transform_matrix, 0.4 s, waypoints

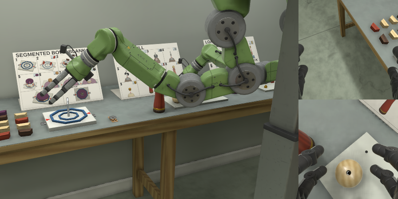R 641 -66 82, 47 43 -77, 67 -74 0, 71, tips 18 -43 146, 18 44 146, -18 43 146, -18 -44 147. L 406 636 255, 43 61 -67, 82 -58 0, 126, tips 18 74 147, 18 -74 147, -18 -74 147, -18 74 147. Base. Camera -634 949 603, 78 -52 -34, -55 -83 2
right matrix: 0.567 0.673 0.475 0.641 0.515 -0.740 0.433 -0.066 0.643 -0.001 -0.766 0.082; gripper: 0.071; thumb: 0.018 -0.043 0.146; index: 0.018 0.044 0.146; middle: -0.018 0.043 0.146; ring: -0.018 -0.044 0.147
left matrix: 0.386 0.818 0.426 0.406 0.545 -0.575 0.610 0.636 0.744 -0.003 -0.668 0.255; gripper: 0.126; thumb: 0.018 0.074 0.147; index: 0.018 -0.074 0.147; middle: -0.018 -0.074 0.147; ring: -0.018 0.074 0.147
base: 0.000 0.000 0.000

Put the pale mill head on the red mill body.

right matrix: 0.567 0.672 0.476 0.639 0.514 -0.740 0.433 -0.069 0.643 -0.001 -0.766 0.041; thumb: 0.018 -0.043 0.147; middle: -0.018 0.044 0.146
